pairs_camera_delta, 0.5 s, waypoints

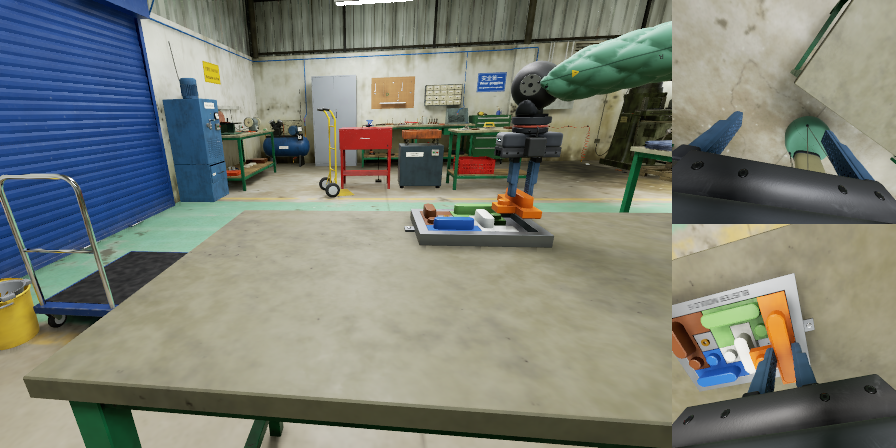R 395 -71 706, 2 95 32, 99 1 -11, 22. L -363 -46 242, 3 95 32, 97 -11 24, 110. Camera 262, -3 -95 -32

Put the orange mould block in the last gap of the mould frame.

R: position x=+1 y=+20 z=+8 grip=-22 | L: position x=+0 y=+0 z=+0
